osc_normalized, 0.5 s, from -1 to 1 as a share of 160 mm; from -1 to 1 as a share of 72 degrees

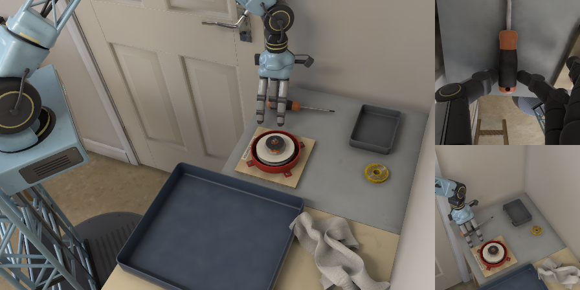R 741 -51 31, -8 -10 -99, -67 -73 12, 27, tips 0 -26 176, 30 98 174, 0 24 178, -30 98 175. Base. Camera 275 -908 936, 19 65 -74, 90 -42 -14

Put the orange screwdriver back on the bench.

[0.000, 0.001, -0.004, 0.000, 0.000, 0.000, 0.59, 0.000, -0.039, 0.008, 0.000, -0.011, 0.005, 0.000, 0.056, 0.015, 0.000, -0.008, 0.000, 0.000, 0.000, 0.000]
